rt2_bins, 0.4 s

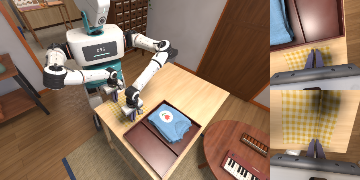R 263 13 773, 0 0 -100, 24 -97 0, 7. L 465 67 773, 0 0 -100, 25 -97 0, 8. Base. Camera 866 -103 1504, -63 29 -72, 41 91 1

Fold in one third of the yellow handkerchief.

0 126 131 141 130 129 128 242 127 133 140 127 128 128 240 128 128 128
